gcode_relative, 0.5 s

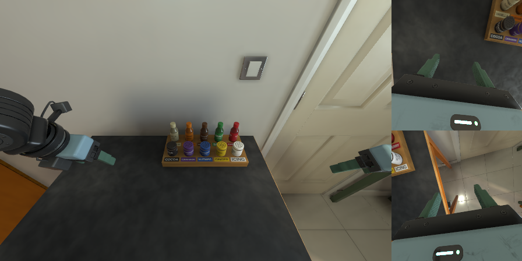R 376 -427 1040, 34 1 -94, 0 -100 -1, 79. L 399 283 1046, 34 -2 -94, -7 -100 0, 78. Base. Head 0 42. Camera 181 0 1355, 74 0 -67, 0 -100 0

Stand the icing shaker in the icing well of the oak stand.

T2 G91 G1 X-10.2 Y45.0 Z3.2 A-0.1 B-0.2 C3.4 S79.6
